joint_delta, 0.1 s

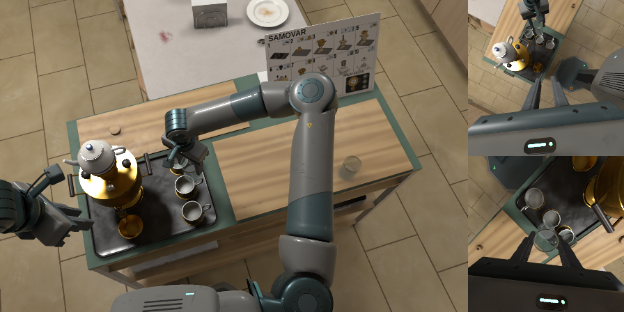R joints 104 27 -113 110 -84 70 -52, 551 -102 170, 0 -1 -100, 75 66 -1, 56. L joints 133 47 -82 132 -49 86 -144, 355 149 497, 14 -20 -97, -82 -58 0, 26. Torso joints 747. Base. Camera 52 -95 1294, 40 -12 -91, -29 -96 0

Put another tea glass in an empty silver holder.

R478456500493482485542490 L500499500500500499501500 B500500500
